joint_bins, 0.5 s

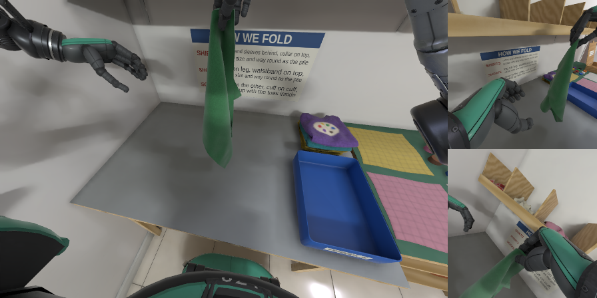R joints 93 18 -49 107 49 -88 49, 492 72 487, 33 27 -90, 82 38 42, 0, tips 17 39 125, 21 54 127, 3 49 125, -13 47 122, -27 48 110. L joints 42 75 -14 94 124 -71 -1, 482 311 364, -11 -65 -75, -91 37 -18, 50, tips 15 -14 125, 21 -80 125, 4 -79 125, -12 -80 122, -28 -82 109. Torso joints 265. Base. Head 9 43. Camera 126 13 536, 65 11 -75, 15 -99 -2

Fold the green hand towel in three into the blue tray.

128 132 132 118 156 137 75 0 128 128 128 128 128 128 128 128 128 128 128 128 128 128 128 112 133 131 134 137 142 138 133 128 128 128 128 128 128 128 128 128 128 128 128 128 128 128 128 128 128 128 128 128
